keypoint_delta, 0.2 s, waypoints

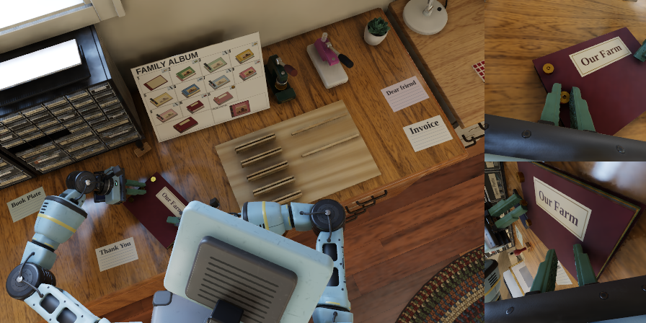R -222 1385 269, -76 61 22, 59 79 -16, 24. L -338 1389 381, 70 71 10, 14 0 -99, 14. Base. Camera 1435, 0 95 32, 100 0 0

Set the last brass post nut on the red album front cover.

R498505500499498501505505499 L499501501502500486498500514 B500500500
